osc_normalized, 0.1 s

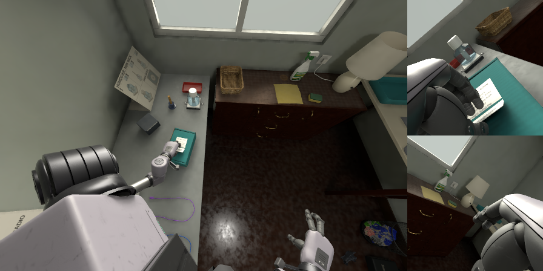R 410 -266 348, 43 10 -90, 88 19 44, 96, tips 15 -12 123, 26 105 124, 5 107 126, -11 40 66, -27 37 60. L 243 365 107, 21 15 -97, -78 -57 -26, 18, tips 15 -30 124, 22 -63 125, 5 -63 125, -11 -41 61, -27 -38 55. Base. Camera 198 46 949, 26 31 -91, 77 -64 0

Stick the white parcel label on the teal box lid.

[0.000, 0.000, 0.000, 0.000, 0.000, 0.000, -1.00, 0.000, 0.000, 0.000, 0.000, 0.000, 0.000, 0.000, 0.000, 0.000, 0.000, 0.000, 0.000, 0.000, 0.000, 0.000, 0.006, 0.006, -0.006, -0.066, 0.091, -0.005, 0.42, 0.000, 0.007, 0.000, 0.000, 0.000, 0.000, 0.000, 0.000, 0.000, 0.001, 0.002, 0.008, -0.001, 0.000, 0.008, 0.000, 0.000, 0.000]
